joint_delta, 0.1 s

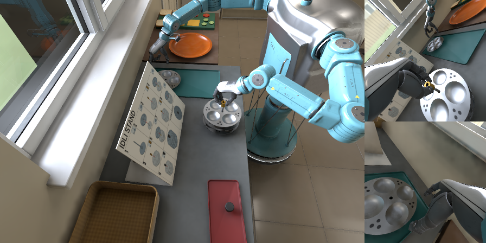R joints 94 38 -89 66 78 -46 29, 706 -236 64, -2 17 -99, 99 12 0, 51, tips 17 -3 123, 21 93 125, 6 34 76. L joints 94 66 -78 124 76 -58 21, 494 199 150, 4 -3 -100, -76 65 -5, 9, tips 15 -33 124, 24 -57 126, 6 -59 125. Torso joints 210. Base. Camera 780 745 810, -11 -59 -80, -97 23 -3

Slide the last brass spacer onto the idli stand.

R500500500500500500500499t500500500i500500500m500500500 L500500500499500501500491t503486496i498509497m500507497 B500500500
